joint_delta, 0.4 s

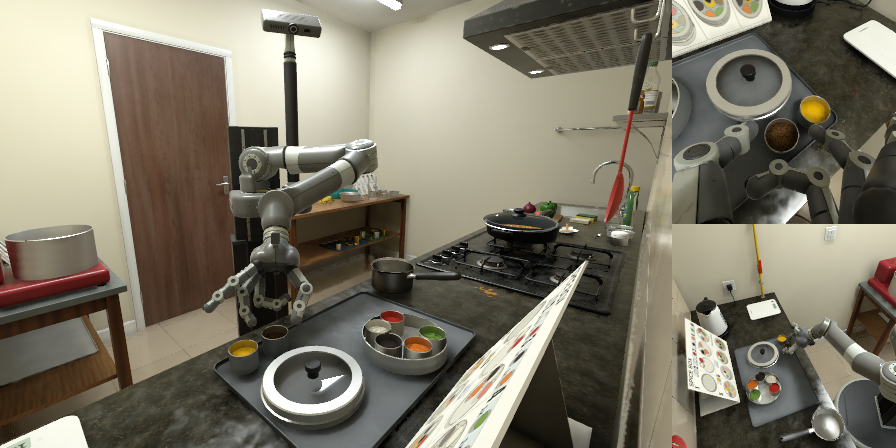R joints -58 85 -72 125 126 59 -3, 671 -72 81, 68 -18 -71, -24 -97 2, 69, tips 0 -47 176, 30 126 155, 0 45 178, -30 -25 119. Torso joints 850. Camera 1299 -174 419, -91 35 -22, 36 93 0

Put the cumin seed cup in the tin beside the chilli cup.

R501510508496513499499499t500500500m500501500r500500500
